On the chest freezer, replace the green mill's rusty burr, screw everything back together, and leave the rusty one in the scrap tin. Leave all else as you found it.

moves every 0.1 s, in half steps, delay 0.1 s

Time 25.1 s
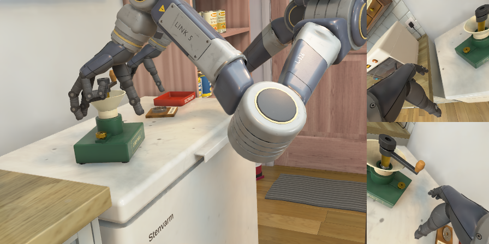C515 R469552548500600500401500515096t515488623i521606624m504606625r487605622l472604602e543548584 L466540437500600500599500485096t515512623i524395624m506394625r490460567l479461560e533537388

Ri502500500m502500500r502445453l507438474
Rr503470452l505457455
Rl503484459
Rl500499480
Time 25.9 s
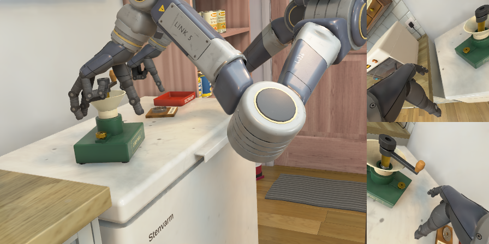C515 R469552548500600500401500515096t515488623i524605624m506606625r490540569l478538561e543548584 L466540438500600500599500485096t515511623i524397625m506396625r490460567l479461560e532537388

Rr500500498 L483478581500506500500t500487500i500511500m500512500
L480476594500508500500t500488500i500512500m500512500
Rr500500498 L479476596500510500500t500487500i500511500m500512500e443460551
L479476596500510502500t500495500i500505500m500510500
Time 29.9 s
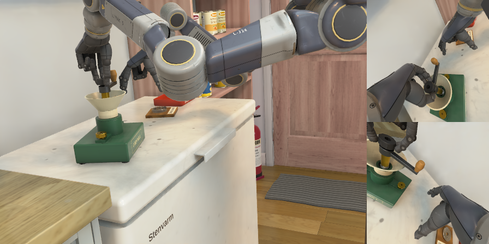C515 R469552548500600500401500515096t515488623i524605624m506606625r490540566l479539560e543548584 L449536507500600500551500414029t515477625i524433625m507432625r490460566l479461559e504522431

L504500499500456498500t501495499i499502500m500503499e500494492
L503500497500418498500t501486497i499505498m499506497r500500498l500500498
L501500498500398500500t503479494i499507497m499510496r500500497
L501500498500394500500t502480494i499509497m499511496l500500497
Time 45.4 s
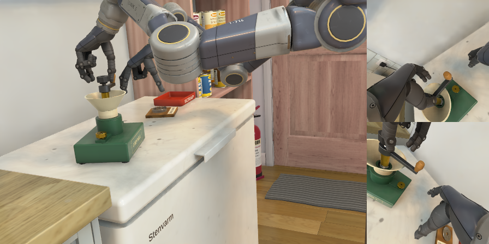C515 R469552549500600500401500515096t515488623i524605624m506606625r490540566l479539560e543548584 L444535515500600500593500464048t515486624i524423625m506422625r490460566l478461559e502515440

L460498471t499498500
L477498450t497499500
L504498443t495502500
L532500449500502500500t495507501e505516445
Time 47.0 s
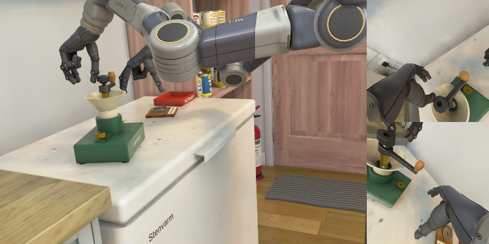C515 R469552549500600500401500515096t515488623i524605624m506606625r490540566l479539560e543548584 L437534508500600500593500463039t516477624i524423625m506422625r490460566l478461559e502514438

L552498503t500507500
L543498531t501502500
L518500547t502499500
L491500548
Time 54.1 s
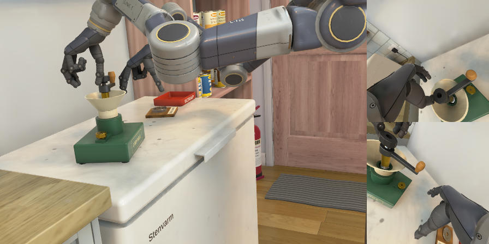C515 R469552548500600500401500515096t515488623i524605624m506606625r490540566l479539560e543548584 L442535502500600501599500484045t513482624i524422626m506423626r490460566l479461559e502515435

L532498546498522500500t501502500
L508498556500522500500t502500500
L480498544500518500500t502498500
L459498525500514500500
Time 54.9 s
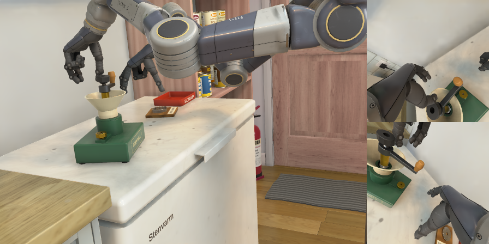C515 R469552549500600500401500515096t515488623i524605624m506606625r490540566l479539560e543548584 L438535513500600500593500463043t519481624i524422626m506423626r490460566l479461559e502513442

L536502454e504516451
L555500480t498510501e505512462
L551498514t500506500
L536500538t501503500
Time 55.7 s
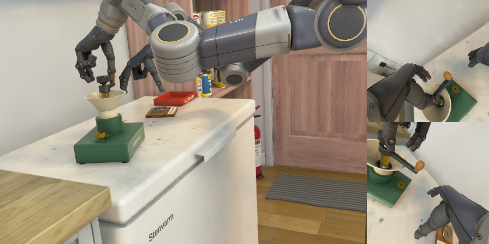C515 R469552549500600500401500515096t515488623i524605624m506606625r490540566l479539560e543548584 L444535515500600500593500463048t515486624i524422626m506423626r490460566l479461559e502515439

L460498471
L475498451
L504498441t495502500
L532500449t495506500e505516445
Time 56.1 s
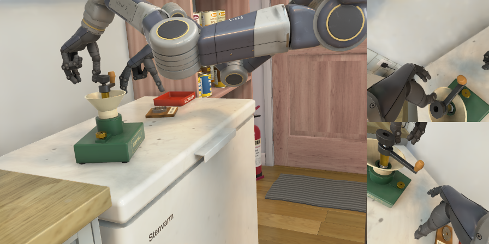C515 R469552549500600500401500515096t515488623i524605624m506606625r490540566l479539560e543548584 L437534511500600500593500464040t518478624i524422626m506423626r490460566l479461559e502513440

L552500477t498509500
L555498507t500506500
L537498534t502502500
L513500550t502499500
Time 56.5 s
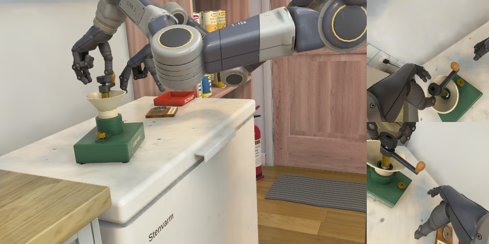C515 R469552548500600500401500515096t515488623i524605624m506606625r490540566l479539560e543548584 L447534506500600500593500464048t513485624i524422626m506423626r490460566l479461559e503517432

L486500545
L464498530
L455496503t500498500
L457498476
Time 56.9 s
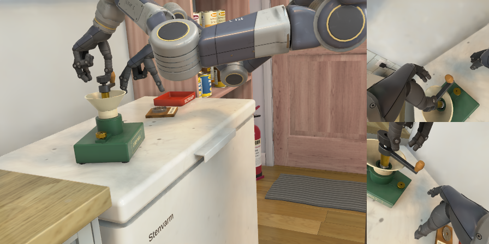C515 R469552549500600500401500515096t515488623i524605624m506606625r490540566l479539560e543548584 L442534515501600500593499464047t516484624i524422626m506423626r490460566l479461559e502514441

L474498455
L498500443t495502501e501504454
L529500450e503512448
L552500468t497509501
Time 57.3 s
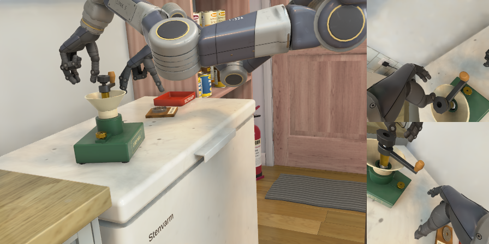C515 R469552549500600500401500515096t515488623i524605624m506606625r490540566l479539560e543548584 L438534506500600500593499464041t514479624i524422626m506423626r490460566l479461559e502513438

L554498503t500506500
L543498531t501503500
L518500547t502500500
L491500548t502498500
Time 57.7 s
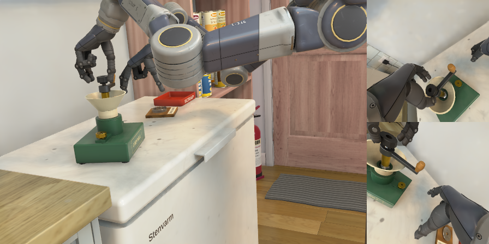C515 R469552548500600500401500515096t515488623i524605624m506606625r490540566l479539560e543548584 L448534509500600500593500464048t513486625i524422626m506423626r490460566l479461559e503516434

L468498531
L455498509
L458498480t499498499
L469496458
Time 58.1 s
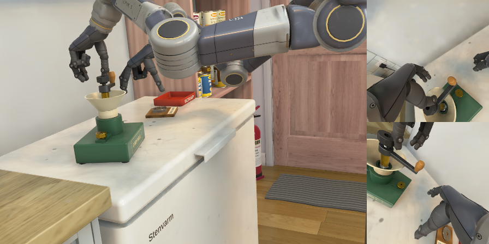C515 R469552549500600500401500515096t515488623i524605624m506606625r490540566l479539560e543548584 L440534515501600500593499464046t517483625i524422626m506423626r490460566l479461559e502514442

L495498446t497502500e502506458
L524500447t496505500e503514448
L548500469t498507501e504518460
L555498497t500506500e504514476
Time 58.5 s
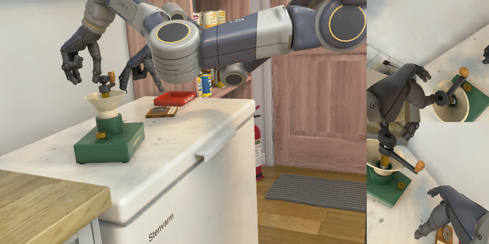C515 R469552548500600500401500515096t515488623i524605624m506606625r490540566l479539560e543548584 L440534505500600500593500464044t513482624i524422626m506423626r490460566l479461559e502514435

L544498526t501504500
L524500546t501501500
L495500547t501499500
L470498536t501498500
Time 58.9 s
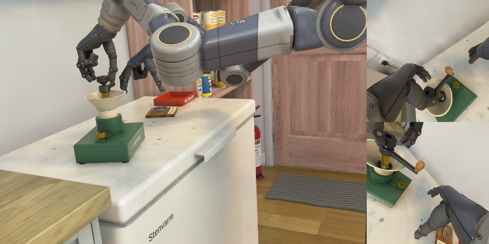C515 R469552549500600500401500515096t515488623i524605624m506606625r490540566l479539560e543548584 L447534511500600500593500464049t514486624i524422626m506423626r490460566l479461559e503516435

L458498513
L455498484t500497500
L467498461t499498500
L490498445t496500501
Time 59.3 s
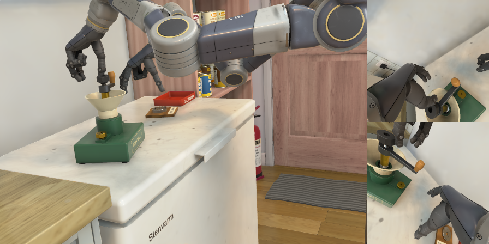C515 R469552549500600500401500515096t515488623i524605624m506606625r490540566l479539560e543548584 L438533513501600500593499464044t518482624i524422626m506423626r490460566l479461559e502513443

L520500448e503512448
L546500462t497506501
L560500491t500506500
L560500516
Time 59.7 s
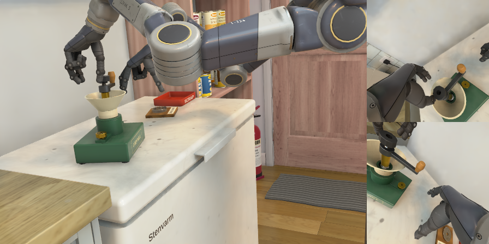C515 R469552548500600500401500515096t515488623i524605624m506606625r490540566l479539560e543548584 L441534504500600500593500464045t513482625i524422626m506423626r490460566l479461559e503515433

L539502515t501501500
L516502504t501499500
hold
Lt501499500
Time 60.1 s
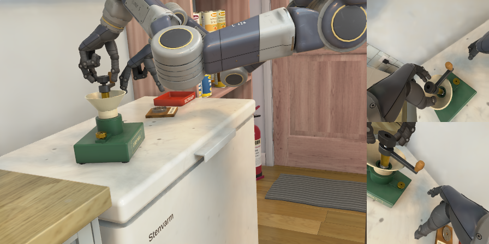C515 R469552549500600500401500515096t515488623i524605624m506606625r490540566l479539560e543548584 L450534507500600500593500464047t514485625i524422626m506423626r490460566l479461559e503517432

L502498500500506500500t501496500i500504500m500504500
L502498500500534500500t501494500i500505500m500505500
L502500500500566500500i500505500m500505500
L501500498500584500500t500495500i500506500m500506500
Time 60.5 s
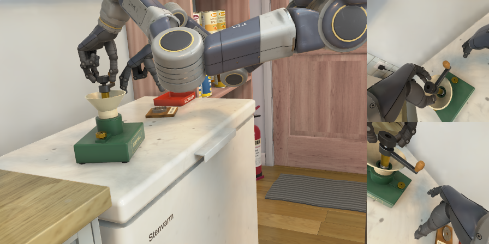C515 R469552549500600500401500515096t515488623i524605624m506606625r490540566l479539560e543548584 L450534507500600500585499447039t515480625i524426626m506427626r490460566l479461559e503518431

L501500498502584500500t500495500i500505500m500506500e501502498
L501498498502554501500t500495500i500506500m500506500
Lt500495500i500506500m500506500
Lt500499500i500506500m500501500
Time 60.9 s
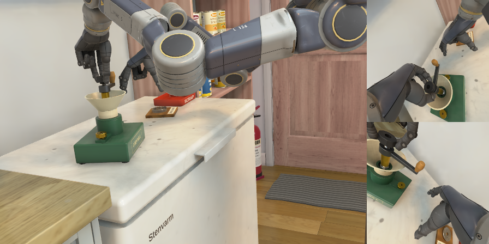C515 R469552548500600500401500515096t515488623i524605624m506606625r490540566l479539560e543548584 L449534507500600501552500414029t515476625i524432626m506432626r490460566l479461559e504519430

L504500499500496500500t500494499i499502500m500503499
L504500499498462499500t501486496i499505498m500506497r500499498l500500498
L503500497498420499500t502479494i498508497m499510496r500500497
L504498499500400500500t502478494i499510497m499511496l501500497
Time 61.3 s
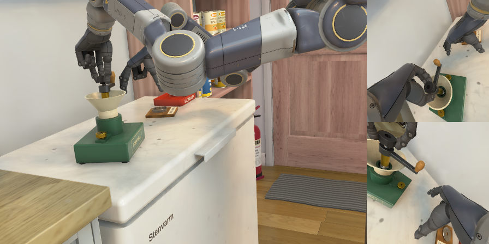C515 R469552548500600500401500515096t515488623i524605624m506606625r490540566l479539560e543548584 L449534507501600500567499426026t515474625i524433626m507433626r490460565l479461558e504519429

L502498501500394502500t502480494i498511497r500500497
L502498500500392502500m500511496r500500497l501499498e491468554
L502498500500394500500l500500498
L502498500500428500500r500500497l500500498
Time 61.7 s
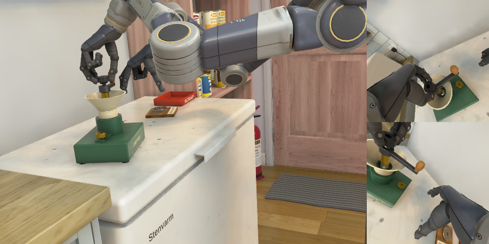C515 R469552548500600500401500515096t515488623i524605624m506606625r490540566l479539560e543548584 L449534506500600501600500497025t515473624i523433626m506434626r491460562l479460556e503515435

L502498501498472500500
L504498499r499500497l500499498
L503498497500500500500
Lt501483495i499510497m500509496l500500498
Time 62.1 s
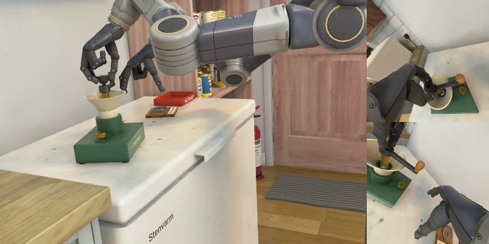C515 R469552548500600500401500515096t515488623i524605624m506606625r490540566l479539560e543548584 L450534507500600500598500519025t515473624i523433626m506434626r490460559l479460553e502512443

Lt500493499i500504499m500504499r501500500l500501500
Lt500501500i500499500m500499500r501500501l500501501
Lt500502500i500498500m500498500
Lt500503500i499497500m500497500
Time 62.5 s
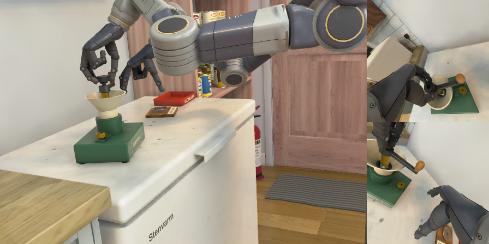C515 R469552549500600500401500515096t515488623i524605624m506606625r490540566l479539560e543548584 L450534507500600500598500519027t515475625i524433626m506433626r491460558l478460553e502512443

Lt500503500i499496500m500496500
Lt500508500i500491500m500490500r500500502l501500502
Lm500492500l500500503
Lr499499504l500500503
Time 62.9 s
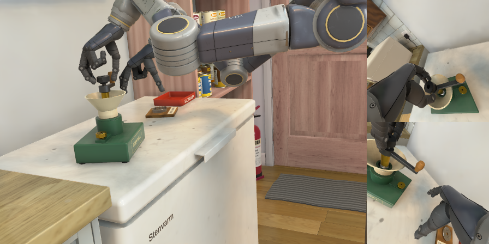C515 R469552549500600500401500515096t515488623i524605624m506606625r490540566l479539560e543548584 L450534507500600500598500519041t515481625i523425626m506425626r491460560l479461554e502512443

Lr499499504l500500503
hold
Lr500500502l500500502
Lr500500502
hold
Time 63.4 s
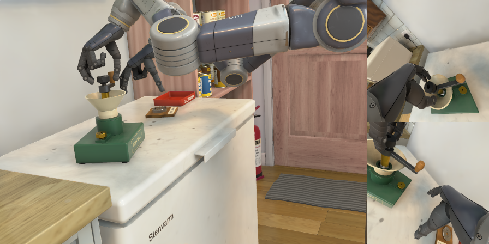C515 R469552549500600500401500515096t515488623i524605624m506606625r490540566l479539560e543548584 L450534507500600500598500519047t515484625i523422626m506422626r490460565l478461559e502512443

Ll501500501
hold
L502500501
L483502515500508500500
L458506529500518500500
L448504521500522500500
L449500501500522502500
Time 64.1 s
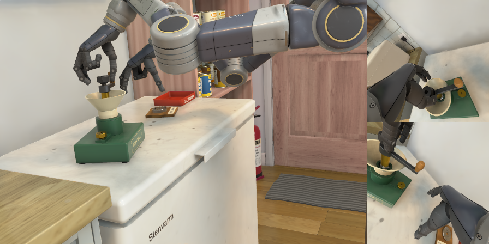C515 R469552548500600500401500515096t515488623i524605624m506606625r490540566l479539560e543548584 L445535510500600500599500513047t515484625i523422626m506422626r490460566l479461560e502512446

L463498474500522502500
L483498455502524501500t498499500e498504449
L512500450500524500500e500512436
L541502459500524500500t493505500
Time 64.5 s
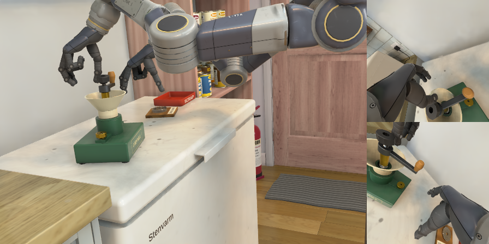C515 R469552549500600500401500515096t515488623i524605624m506606625r490540566l479539560e543548584 L436535508500600500600500495042t520479624i523422626m506422626r490460566l479461560e502511443

L556502492502524500500t496509500
L555498521500524502500t499507500
L533498543498524500500t501503500
L508498556500522500500t502500500
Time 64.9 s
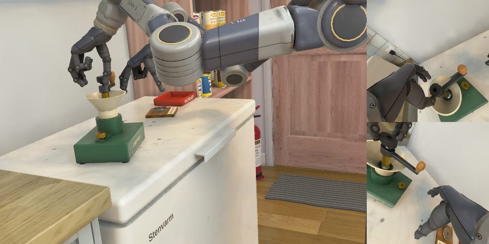C515 R469552548500600500401500515096t515488623i524605624m506606625r490540566l479539560e543548584 L446535504500600501598500478048t513485624i523422626m506422626r490460566l479461560e503516433

L481498548500518500500t502498500
L462498528500514500500
L456498499t500497500
L460498471t499498500
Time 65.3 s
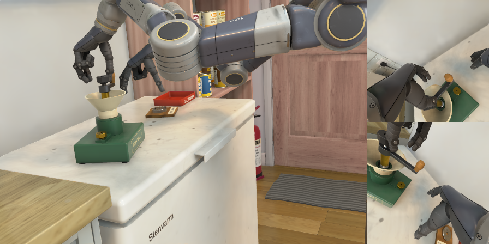C515 R469552549500600500401500515096t515488623i524605624m506606625r490540566l479539560e543548584 L443535515500600500593500464048t516485624i523422626m506422626r490460566l479461560e502514441

L479498450
L505500439t495502500e502510450
L535502452t495507500e504516450
L554500478t498509501e505520464
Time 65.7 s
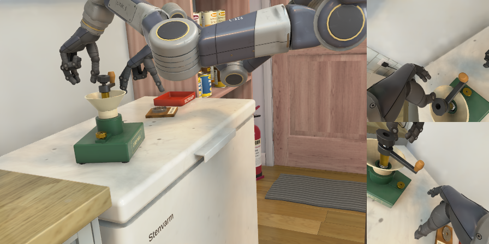C515 R469552549500600500401500515096t515488623i524605624m506606625r490540566l479539560e543548584 L437535507500600500593500464040t515477624i523422626m506422626r490460566l479461560e502514437

L552498510t500506500e503508487
L538498536t501503500
L512500547t502499500
L485500547
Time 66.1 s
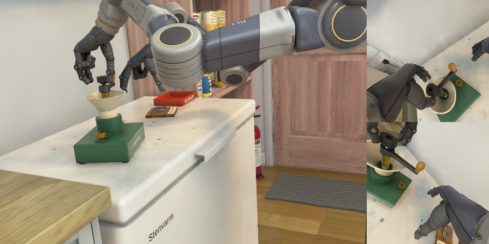C515 R469552548500600500401500515096t515488623i524605624m506606625r490540566l479539560e543548584 L447535508500600500593500464049t513486624i523422626m506422626r490460566l479461560e503516433

L464498528
L453498501t500498500
L460498473t499498500
L476498452
